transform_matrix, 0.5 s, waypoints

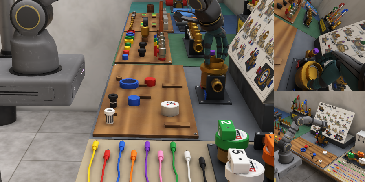R 573 -1 930, 0 -2 -100, 62 79 -2, 61, tips 13 3 104, 20 76 105, 5 76 105. Base. Camera 389 -1262 1264, -3 95 -32, 100 3 0
matrix: -0.786 0.618 -0.003 0.573 0.618 0.786 -0.018 -0.001 -0.008 -0.016 -1.000 0.930; gripper: 0.061; thumb: 0.013 0.003 0.104; index: 0.020 0.076 0.105; middle: 0.005 0.076 0.105
base: 0.000 0.000 0.000

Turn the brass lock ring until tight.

matrix: -0.988 -0.158 -0.005 0.572 -0.158 0.988 0.002 -0.003 0.005 0.003 -1.000 0.924; gripper: 0.051; thumb: 0.013 0.004 0.104; index: 0.020 0.067 0.105; middle: 0.005 0.067 0.105
